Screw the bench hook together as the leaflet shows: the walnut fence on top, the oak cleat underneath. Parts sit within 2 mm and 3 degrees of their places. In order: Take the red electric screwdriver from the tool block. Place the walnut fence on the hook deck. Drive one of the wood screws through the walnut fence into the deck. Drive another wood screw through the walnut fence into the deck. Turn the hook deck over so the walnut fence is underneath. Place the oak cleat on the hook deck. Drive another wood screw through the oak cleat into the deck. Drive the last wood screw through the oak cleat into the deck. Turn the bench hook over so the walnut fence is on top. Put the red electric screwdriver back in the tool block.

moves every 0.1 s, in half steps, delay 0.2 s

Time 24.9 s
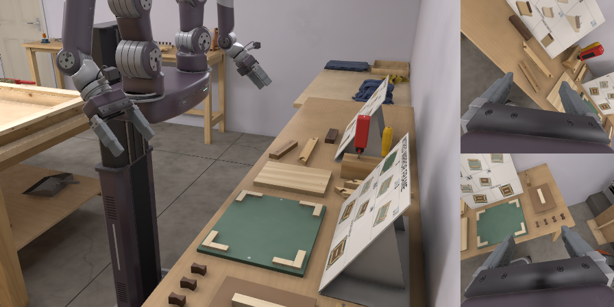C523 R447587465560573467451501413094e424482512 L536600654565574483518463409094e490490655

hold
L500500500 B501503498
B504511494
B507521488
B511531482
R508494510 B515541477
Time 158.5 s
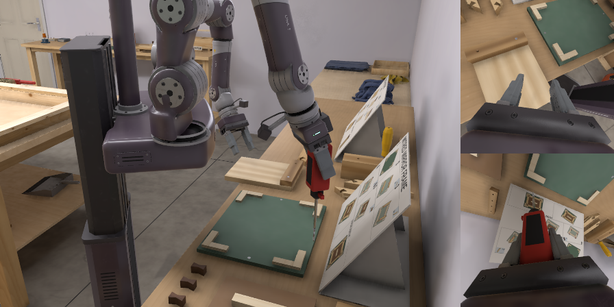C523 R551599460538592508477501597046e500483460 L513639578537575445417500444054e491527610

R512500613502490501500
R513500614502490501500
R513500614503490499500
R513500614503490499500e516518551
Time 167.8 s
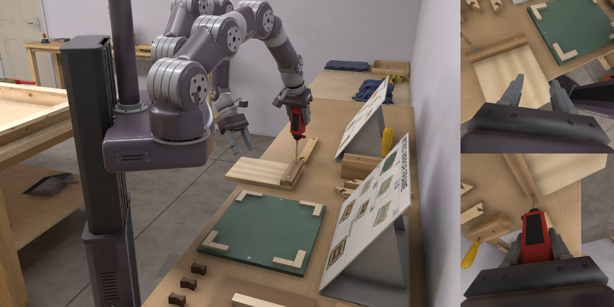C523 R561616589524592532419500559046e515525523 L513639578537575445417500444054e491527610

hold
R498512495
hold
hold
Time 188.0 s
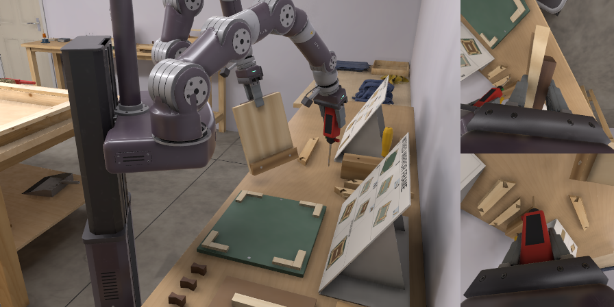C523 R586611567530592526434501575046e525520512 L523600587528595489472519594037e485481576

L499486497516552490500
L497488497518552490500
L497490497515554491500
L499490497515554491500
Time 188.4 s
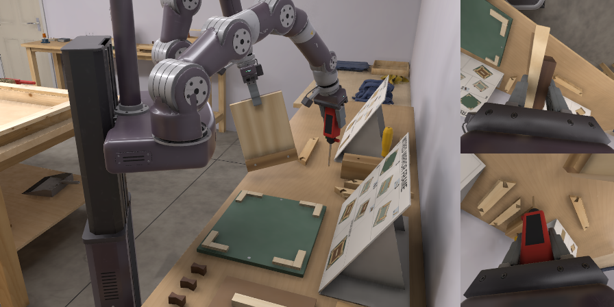C523 R586611567530592526434501575046e525521512 L523599587528595489508509599037e483481575

L497490497515552491500
L499490497517552492500
L497490497515554491500
L497492497515554491500
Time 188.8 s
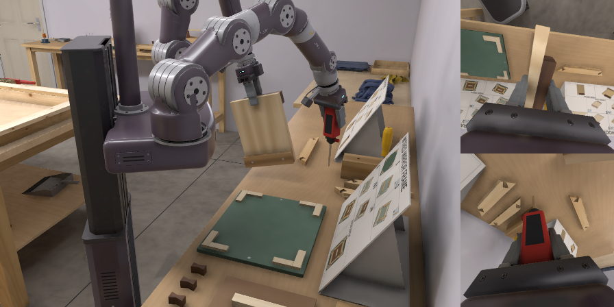C523 R586611567530592526434501575046e525521512 L523598587528595489547496588037e482481574

L497494497515554491500
L498496495517554492500
L498496495515554491500
R497496497 L498498495515554491500
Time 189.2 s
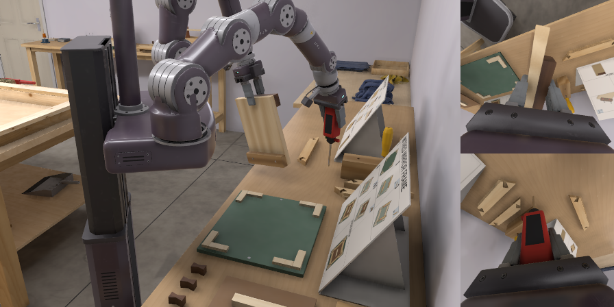C523 R586611567530592526434501575046e525521512 L523598587528595489581483556037e481481573

L498500495514554489500
L498500495515552487500
L499504493514550480500
L499510493510548474500
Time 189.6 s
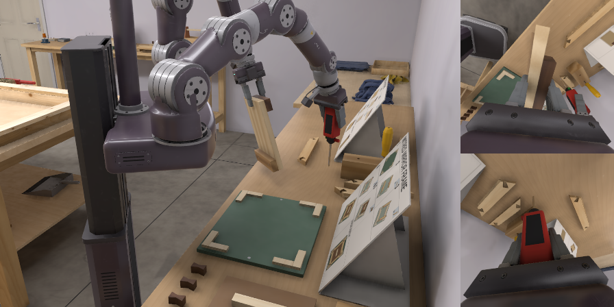C523 R586611567530592526434501575046e525521512 L524599586530594487594472517037e480483573

L496518494507544466500
Re500500500 L492530494505538460500e493546534
Re502498501 L488552497501530454500e509566570
Re502496501 L484574501498524453500e511596604
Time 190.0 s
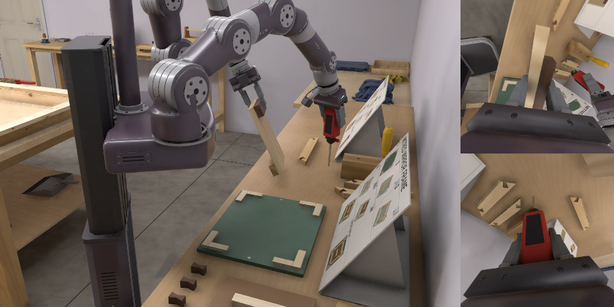C523 R586611567530592526434501575046e525521512 L524605585549585480584448485038e476492575

Re502496501 L476588504494518451500e495626617
L466590506489512451500
L460586506487506452500
L458584505484502453500
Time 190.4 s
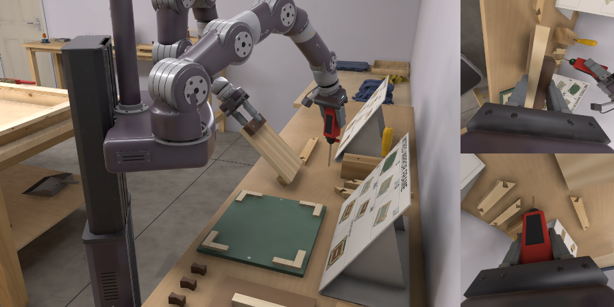C523 R586611567530592526434501575046e526520512 L521620586570564469560424477038e477510592

L461584504482500454500
L465582504483498457500
L475582502484498458500
L485580500483498459500
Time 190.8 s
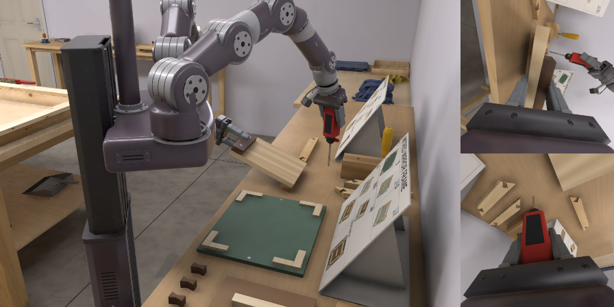C523 R585611567530592526434501575046e526520512 L514638588587530460528405488038e464547611

L491570496485498465500
L493556492487498470500
L494542493491498476500
L497532492493500481528
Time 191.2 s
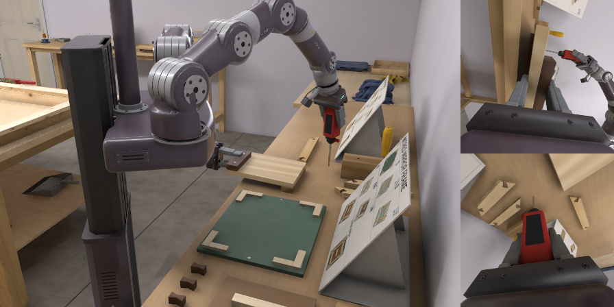C523 R586611567530592526434501575046e526520512 L511656590591496459497400502037e457590609

L499518493496500489500
hold
hold
L499500497
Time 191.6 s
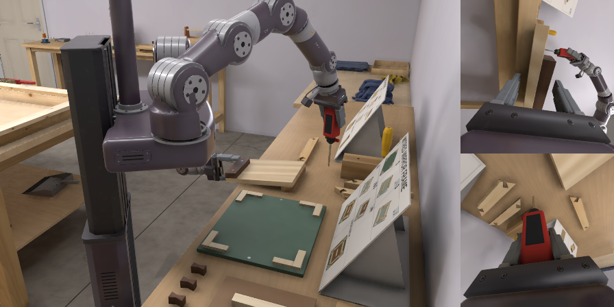C523 R586611567530592526434501575046e526520512 L510660589590486459487401505065e457600604

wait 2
L486500502
L470502508
L455504517
L445504523500498500500
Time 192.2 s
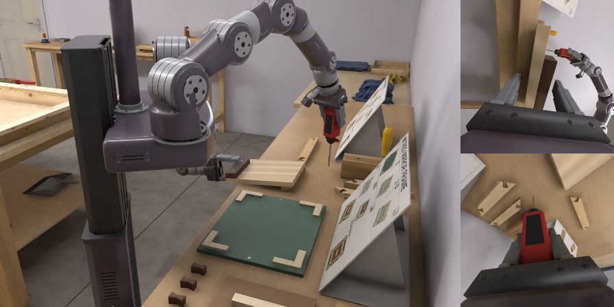C523 R586611567530592526434501575046e526520512 L510661589591487460488401505065e456601604

L437502532500486500500
L436500539500474500500
L446500537500472500500
L461498528500478500500
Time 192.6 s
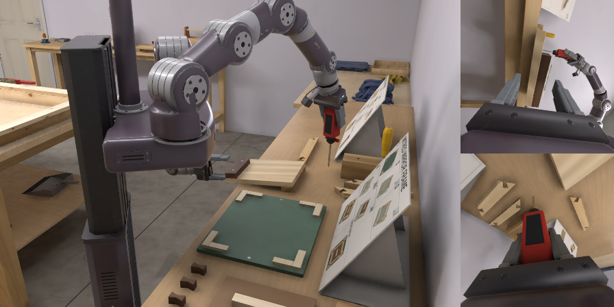C523 R586611567530592526434501575046e526520512 L497662596593487466488401505065e444603602

L478498514500488500500
hold
hold
hold
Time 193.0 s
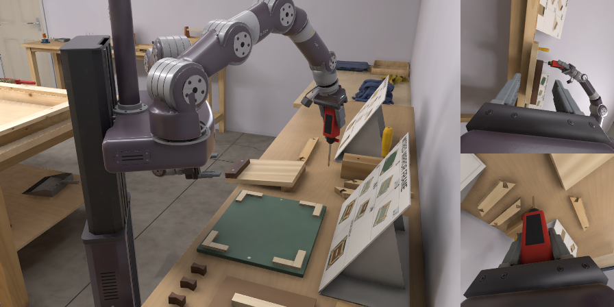C523 R586611567530592526434501575046e526520512 L490662601597487479487401503065e438603601

B500501500
B501506500
B502512500
B503519500
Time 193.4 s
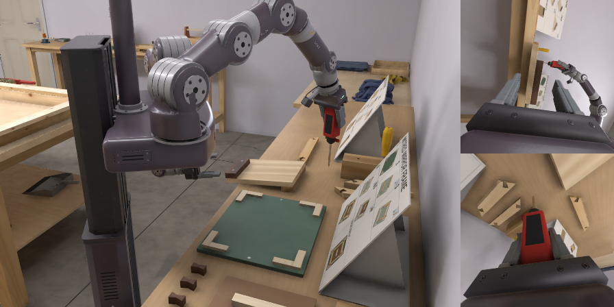C523 R586611567530592526434501575046e526520512 L490662601597487479487401503065e438603601

R498498504500500500500 B504525500
B506531500
L499498502 B507536500
B507542499
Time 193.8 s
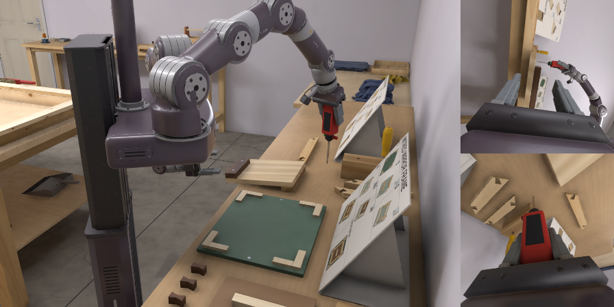C523 R586611575530592526434500575046e526520520 L490662609597487479487401503065e439603608

B508547499
B509551500
B510555500
B510558500
